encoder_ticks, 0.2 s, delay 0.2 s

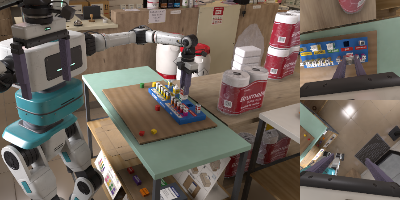R joints -20 142 43 74 -44 110 -158, 410 -332 457, 0 0 -100, 0 -100 0, 128. L joints 93 66 -87 78 -89 96 67, 487 468 141, -1 -2 -100, 81 -59 0, 29. Torso joints 340. Base. Camera 986 -836 788, -42 79 -45, 87 49 3
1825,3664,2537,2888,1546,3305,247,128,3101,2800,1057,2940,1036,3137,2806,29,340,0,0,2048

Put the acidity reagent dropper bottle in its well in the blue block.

1825,3664,2537,2888,1546,3305,247,128,3045,2771,1049,2800,1015,3067,2675,20,340,0,0,2048
